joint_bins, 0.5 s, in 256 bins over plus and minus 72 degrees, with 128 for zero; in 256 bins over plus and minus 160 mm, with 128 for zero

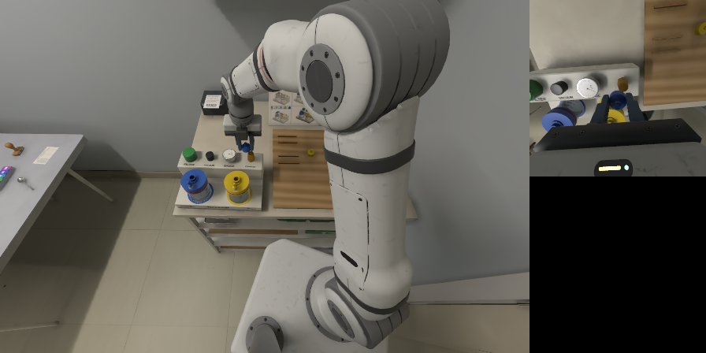R joints -50 25 103 0 52 31, 394 392 195, 0 -1 -100, 32 -95 1, 30. Torso joints 530. Base. Head 20 57. Camera -11 174 717, 51 19 -84, 35 -94 0

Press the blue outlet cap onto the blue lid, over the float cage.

105 131 120 128 133 151 1 128 128 128 128 128 128
